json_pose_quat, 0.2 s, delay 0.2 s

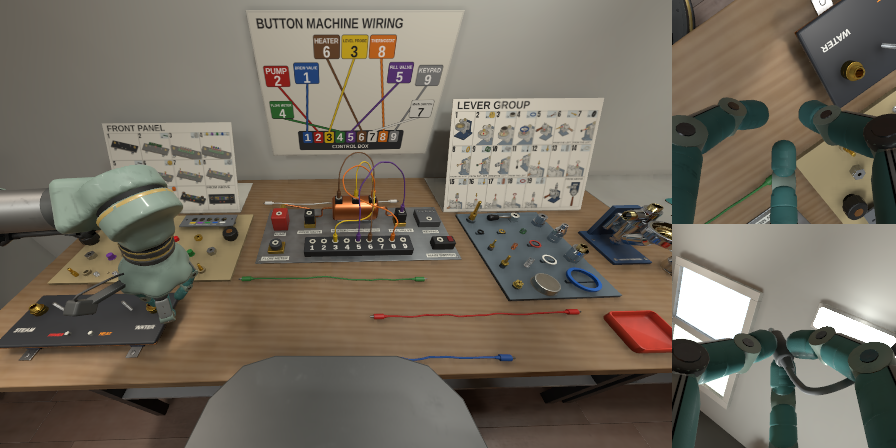R 177 -559 722, 85 -50 -18, 53 83 19, 9, tips 0 -14 144, 10 5 145, -11 5 144. L 329 307 150, 0 29 -96, 0 96 29, 25, tips 0 20 147, 17 -10 147, -18 -10 147. Base. Head 0 42. Camera 106 -1 548, 74 0 -68, 0 -100 0
{"right": {"position": [0.177, -0.559, 0.722], "rotation": [0.632, 0.272, 0.718, -0.108], "gripper": 0.009, "thumb": [0.000, -0.014, 0.144], "index": [0.010, 0.005, 0.145], "middle": [-0.011, 0.005, 0.144]}, "left": {"position": [0.329, 0.307, 0.150], "rotation": [0.001, 0.000, -0.989, -0.149], "gripper": 0.025, "thumb": [0.000, 0.020, 0.147], "index": [0.017, -0.010, 0.147], "middle": [-0.018, -0.010, 0.147]}, "base": [0.000, 0.000, 0.000], "head": [-0.001, 0.741]}

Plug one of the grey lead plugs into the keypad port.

{"right": {"position": [0.129, -0.610, 0.670], "rotation": [0.665, 0.323, 0.672, 0.033], "gripper": 0.000, "thumb": [0.000, -0.006, 0.140], "index": [-0.003, -0.002, 0.137], "middle": [0.002, -0.001, 0.137]}, "left": {"gripper": 0.024, "index": [0.018, -0.011, 0.147], "middle": [-0.018, -0.011, 0.147]}}
